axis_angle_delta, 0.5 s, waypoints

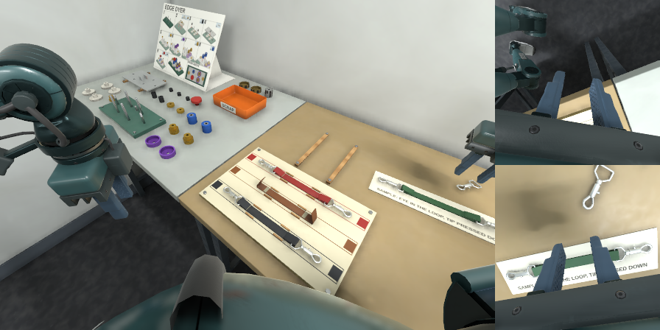R 348 -577 84, 10 -10 -99, -72 -70 0, 32. L 352 165 141, 0 0 -100, 100 2 0, 32. Base. Camera 109 -13 445, 69 -12 -71, -16 -99 0

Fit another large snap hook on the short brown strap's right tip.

right position: -1.2 -12.9 -1.4; rotation: -0.10 -0.07 -0.99 26.1
left position: 0.0 0.0 0.0; rotation: 0.88 0.45 -0.15 0.2
base: 0.0 0.0 0.0
